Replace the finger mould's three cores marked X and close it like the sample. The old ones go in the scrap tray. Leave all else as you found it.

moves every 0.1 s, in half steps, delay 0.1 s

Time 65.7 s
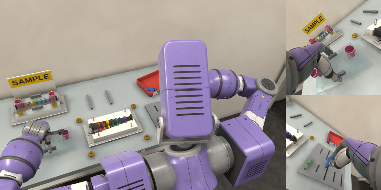C544 R538708448500600500467500594004t515533624i516559625m507544563r490543556e620675435 L409730407500600500537500407082t515501624i523404625m506404625r490457556e417675309

R393500477e380490540
R391500477e377494530
R391500477e380484519
R393500477e392466508
R396498478501498502500e393472498
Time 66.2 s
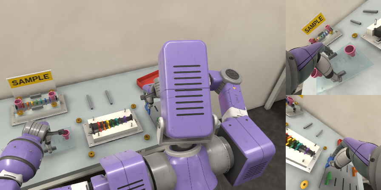C544 R510708443501600500467500594004t515533624i516559625m507545563r490543555e588673445 L409730407500600500537500407082t515501624i523404625m506404625r490457556e417675309

R396502478e398490493
R401506480e404500488
R425514485e431504488
R455528489
R481542495
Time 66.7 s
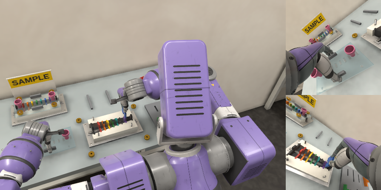C544 R485709437501600500466500594004t515533624i516559625m507545563r490543555e563669442 L409730407500600500537500407082t515501624i523404625m506404625r490457556e417675309

R495542498 Lt500475500
R501530502
R501514502
R500504500
hold
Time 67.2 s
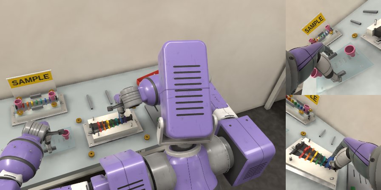C544 R483718437500600500466500594004t515533624i516559625m507545563r490543555e561674442 L409730407500600500537500407082t515501624i523404625m506404625r490457556e417675309

hold
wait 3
R501500502499502498500
hold
R500500500499504498500
R500502500
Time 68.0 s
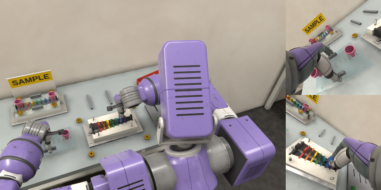C544 R483718437501600500467500594004t515533624i516559625m507545563r490543555e561674442 L409730407500600500537500407082t515501624i523404625m506404625r490457556e417675309

R500504500
R502506499
R502508499t502512497
R500510500
R500510500
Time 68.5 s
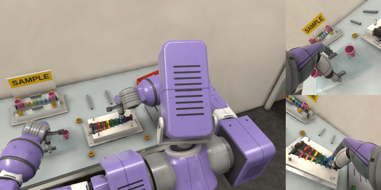C544 R483719437501600500468501595004t515533624i516559625m507545563r490543555e561675442 L409730407500600500537500407082t515501624i523404625m506404625r490457556e417675309

R500510500
R500512500
R500512500
R500512500
R500512500
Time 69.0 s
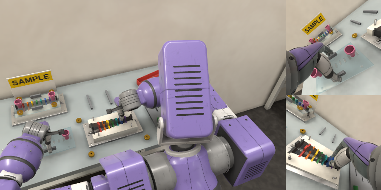C544 R483722437501600500468501595004t515533625i516559625m507545563r490543555e561677442 L409730407500600500537500407082t515501624i523404625m506404625r490457556e417675309

R500512500
R500512500
R500512500
R500510500
R500506500
